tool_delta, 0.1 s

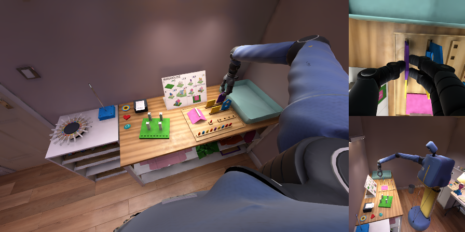R 447 753 896, 0 100 1, 30 1 -95, 1, tips 0 -12 176, 15 11 178, -15 12 177. Base. Head -22 50. Camera 912, 0 77 64, 100 0 0

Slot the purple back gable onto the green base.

R494501454500500500499t500513494i500489496m500490496 B500500500
